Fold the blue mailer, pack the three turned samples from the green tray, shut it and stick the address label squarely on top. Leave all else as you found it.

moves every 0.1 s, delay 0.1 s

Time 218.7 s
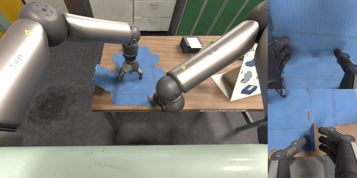C558 R532641325500585553600500500028t500477645i523522646m500522646r477522646e580539322 L493650365500600501600500499102t500560645i523442646m500441646r477440646e442544324 E499558

R499501501
hold
hold
hold
R501500501t500503500i500497500m500497500r500497500e502496499 L498513498
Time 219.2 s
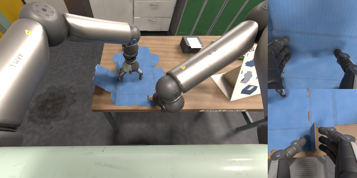C558 R531641326500585553600500500028t500477645i523522646m500522646r477522646e580540322 L493650365500600501600500499102t500560645i523442646m500441646r477440646e442544324 E499558

R502499503499500500500t500504500i500496500m500495500r500496500e506491497 L498514498
R501497509493500500500t500504500i500495500r500496500 L498515498
R498496516486500500500t500504500i500495500m500495500r500496500
R498496520480500500500t500504500i500495500m500495500r500496500
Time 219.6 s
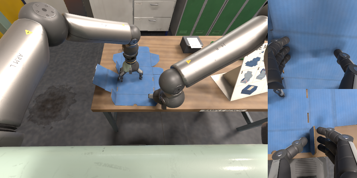C558 R532641328501588547600500499020t500480645i523518646m500518647r477518646e585537321 L494649365500600501600500499102t500560645i523442646m500441646r477440646e442544324 E499558

R498497522478500500500t500504500i500495500m500495500r500496500
R499499523477500501500t500504500i500495500m500495500r500496500
R499502522476499501500t500504500i500495500m500495500r500496500
R499505521476499500500t500504500i500495500m500495500r500496500
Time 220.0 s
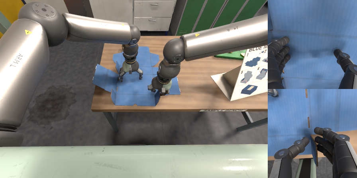C558 R532640337500599516600500499010t500484645i523512647m500512647r477514646e595535316 L493649365500600501600500499102t500560645i523442646m500441646r477440646e442544324 E499558

R499507520477500500500t500504500i500495500m500495500r500496500e478506511
R499508517479500500500t500504500i500495500m500495500r500495500e472503512
R500509515481500500500t500504500i500495500m500496500r500495500e469505512
R500510514483500500500t500504500i500497500m500497500r500495500
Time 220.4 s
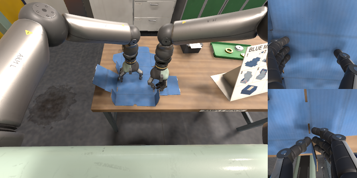C558 R531643344500598482600500500000t500489645i523506647m500506647r477509647e587538320 L493650365500600501600500499102t500560645i523442646m500440646r477440646e442544324 E499558

R500510513486500500500t500504500r500496500
R499504508492500500500t500502500r500499500
R499497503t500502499i500499500m500497499
R500496500t500497499i500503500m500502499r500504500
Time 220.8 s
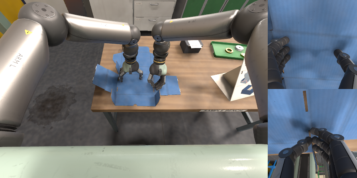C558 R531646348500594466600500500000t500491645i523504647m500506647r477505647e575541324 L494650365500600501600500499102t500560645i523442646m500441646r477440646e442544324 E499558

Rt500490500i500512500m500510499r500511500
Rt500486500i500517500m500511499r500515500
Ri500515500m500514500r500513500
R500500500i500509500
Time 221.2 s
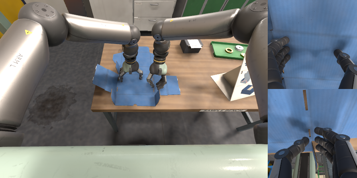C558 R531645348500594466600500500015t500482645i523516647m500515646r477517647e575541324 L494650365500600501600500499102t500560645i523442646m500440646r477440646e442544324 E499558

hold
Rt500498500
R500499502501500500500
R501492509507501502500
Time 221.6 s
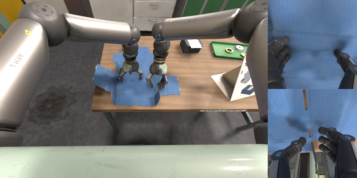C558 R531645348500594466600500500028t500477645i523522647m500522647r477522647e575541324 L494650365500600501600500499102t500560645i523442646m500440646r477440646e442544324 E499558

R502485517513501504500t500498500i500502500m500502500r500502500
R504481522516501507500t500497500i500503500m500503500r500503500
R506482525517500511500i500502500m500502500
R510487526515499515500
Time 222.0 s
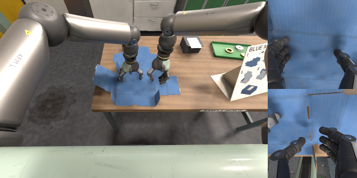C558 R533638356492599485600508499032t500474645i523524647m500524647r477524647e585536321 L494650365500600501600500499102t500560645i523442646m500441646r477440646e442544324 E499558

R514494525512498518500
R517498526510498520500
R519501528508498520500
R523506532504500520500
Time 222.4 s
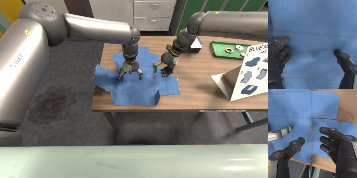C558 R538636367466594501594534506033t500473645i523525647m500525647r477525647e604539312 L493650365500600501600500499102t500560645i523442646m500441646r477440646e442544324 E499558

R526511535500502519500
R526514534497503516500
R522516530495503513500 L497516498
R511518519496502508500
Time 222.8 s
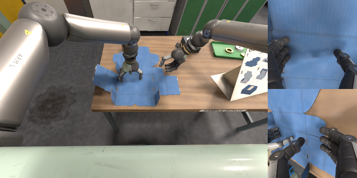C558 R549640382442582502582557502034t500473645i523525647m500525647r477525647e608549310 L493650365500600501600500499102t500560645i523442646m500440646r477440646e441544324 E499558

R501519508498501503500
R499517502
R499512500
hold
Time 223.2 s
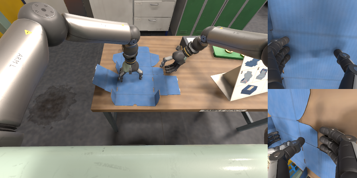C558 R551648385438579500579562500033t500473645i523525647m500525647r477525647e603556313 L493650365500600501600500499102t500560645i523442646m500440646r477440646e442544324 E499558

hold
hold
R493502500i500502500m500502500 L498515498
R488502500r500502501 L498514498
R486502499500500500500m500502501
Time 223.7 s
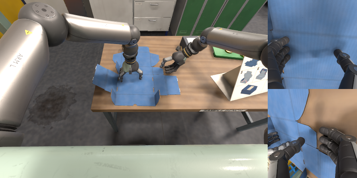C558 R550648385438579500579562500033t500473645i523524646m500524646r477524646e603556314 L493650365500600501600500499102t500560645i523442646m500440646r477440646e442544324 E499558

R487502499i500502501m500502501 L497513498
R490502499r500503501
R489502499
R490499499
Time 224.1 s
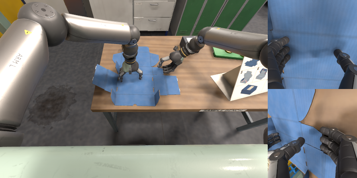C558 R546648385439579501579561500035t500473645i523525647m500526646r477525647e602556314 L493650365500600501600500499102t500560645i523441646m500440646r477440646e441544324 E499558

R491495499
R492491499i500499500r500498500
R492487499m500495499r500495499
R491484499m500492499r500493499
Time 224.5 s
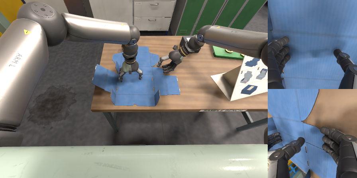C558 R545645385439579500579561500040t500473645i523526647m500531648r477531648e602555313 L493650365500600501600500499102t500560645i523441646m500440646r477440646e441543324 E499558

R490484499m500491499r500492499
R489485499m500490498r500491498
R488487499m500489498r500490498
R487489499m500489498r500491498
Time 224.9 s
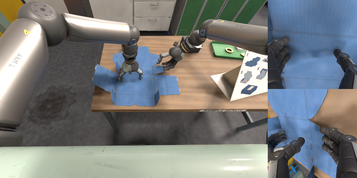C558 R544639385439579501579561500038t500473645i523525647m500529647r477529647e603551313 L493650365500600501600500499102t500560645i523441646m500440646r477440646e441543324 E499558

R489492499r500493499
R501502499
R514512499
R518518499m500500501r500503501
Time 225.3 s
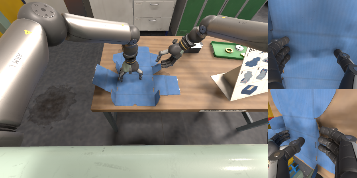C558 R542636385439579501579561500029t500473645i523525647m500520645r477520645e604550313 L493650365500600501600500499102t500560645i523442646m500441646r477440646e441544324 E499558

R514519500m500504501r500505501
R506521500m500505501
R498520500m500505501
R488512500
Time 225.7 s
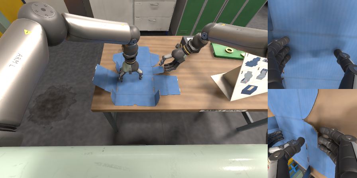C558 R548644384438579500579562500031t500473645i523525647m500522646r477523646e604554313 L493650365500600501600500499102t500560645i523442646m500441646r477440646e441543324 E499558

R481503499501501500500
R480493496504503500500
R482486493507505499500
R483482493507505500500
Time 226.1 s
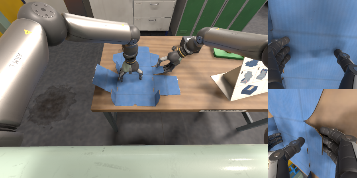C558 R542646384438579503579562500034t500473645i523525647m500525647r477524646e605556312 L493650365500600501600500499102t500560645i523442646m500441646r477440646e442543324 E499558

R481482494505503500500
R479485497503501500500i500499499
R477488500
R475493500m500499499
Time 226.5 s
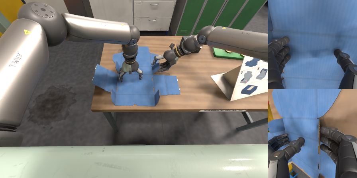C558 R534639382439578513579561501034t500473645i523525647m500525647r477525647e610554308 L493650365500600501600500499102t500560645i523442646m500441646r477440646e441543324 E499558

R474497500
R475503500
R476507501
R478512501r500498500
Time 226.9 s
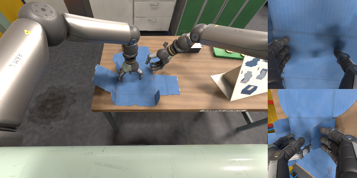C558 R524637382439578513579561501033t500473645i523524646m500524646r477526647e606554311 L493650365500600501600500499102t500560645i523442646m500441646r477440646e441543324 E499558

R482514501500501500500
R487513500r500498500
R494509500
R509494500
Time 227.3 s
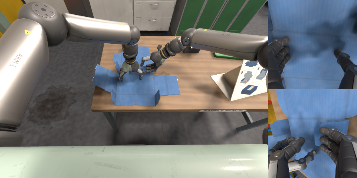C558 R517643382439578513579561501033t500473645i523524646m500524646r477524647e601557314 L493650365500600501600500499102t500560645i523442646m500441646r477440646e442543324 E499558

R525480499
R536479493501499497500r500501500
R538488484501498493500t500502500i500499500m500499500r500499500
R530494473502498488500e521479485
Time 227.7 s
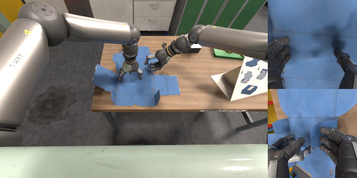C558 R526637380440579513580560501033t500473645i523524646m500524646r477523647e607553310 L493650365500600501600500499102t500560645i523442646m500441646r477440646e441543324 E499558

R518498465504498485500t500510497i500496499m500496499r500495499
R507501465506500484500t500502500i500498500m500498500r500499500
R501504467508502484500t500506499i500497500m500497500r500497500
R497505470509503485500t500497501i500500501m500500501r500501500
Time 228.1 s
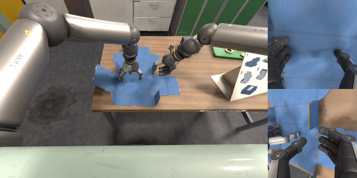C558 R535636367457588518590543506025t500479644i523522646m500522646r477521646e615546304 L493650365500600501600500499102t500560645i523442646m500441646r477440646e441544324 E499558

R495505472510504485500m500501501
R494505472510505485500r500502500
R494506471510505486500e479491516
R494506471509504488500e474493519
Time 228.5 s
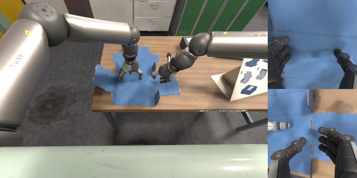C558 R535638354479592534598520505027t500477644i523522647m500522647r477522646e613543305 L493650365500600501600500499102t500560645i523442646m500441646r477440646e441544324 E499558

R495505471508503490500
R496505470507503493500
R496504471505502495500
R496503472504501496500
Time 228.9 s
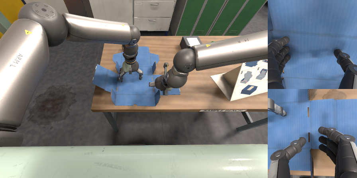C558 R533640342494588546600506502028t500476645i523522647m500522647r477522646e603541313 L493650365500600501600500499102t500560645i523442646m500441646r477440646e442544324 E499558

R496504472503501497500e465498517
R496504473503502498500e458491517
R497502476503502498500e451489516
R498501485502501498500e466492510
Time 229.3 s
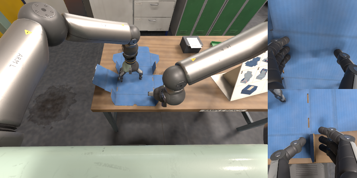C558 R532641330498586552600502500028t500476645i523522647m500522647r477522646e588540320 L493650365500600501600500499102t500560645i523442646m500441646r477440646e442544324 E499558

hold
hold
hold
R500499501e498497500 L498514498
